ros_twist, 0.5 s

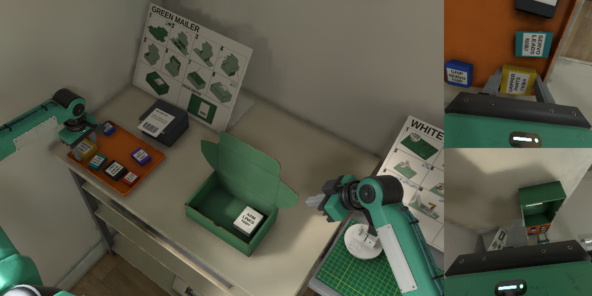R 665 -37 970, -1 62 -78, -100 0 0, 0. L 506 668 818, -1 1 -100, -100 -2 1, 59. Base. Camera 81 -187 1896, 50 37 -78, 59 -81 0

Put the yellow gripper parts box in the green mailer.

right_twist: {linear: {x: 0.000, y: 0.000, z: 0.000}, angular: {x: 0.00, y: 0.00, z: 0.00}}
right_gripper: {position: 0.000}
left_twist: {linear: {x: 0.004, y: -0.010, z: 0.128}, angular: {x: 0.00, y: 0.00, z: -0.03}}
left_gripper: {position: 0.048}
cmd_vel: {linear: {x: 0.000, y: 0.000}, angular: {z: 0.000}}
